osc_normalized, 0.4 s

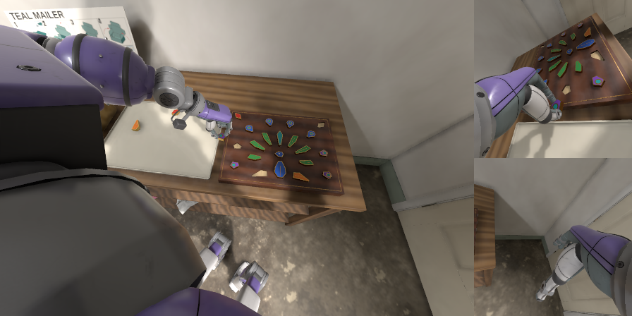R 401 -359 342, 1 0 -100, 99 -17 1, 96, tips 15 -12 123, 21 106 124, 4 106 125, -13 107 122. L 367 282 74, -1 0 -100, -80 59 1, 9, tips 16 -29 124, 15 -60 125, 7 -45 64, -10 -42 56. Base. Head 37 62. Camera 137 39 517, 38 29 -88, 61 -79 0

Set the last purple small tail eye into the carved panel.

[0.000, 0.000, 0.000, 0.000, 0.000, 0.000, -1.00, 0.000, 0.000, 0.000, 0.000, 0.000, 0.000, 0.000, 0.000, 0.000, 0.000, 0.000, 0.000, 0.103, -0.271, -0.085, -0.001, -0.002, 0.401, 1.00, 0.000, 0.000, 0.000, 0.000, 0.000, 0.000, 0.000, 0.000, 0.000, 0.000, 0.000, 0.000, 0.000, 0.000, 0.000, 0.000, 0.000]
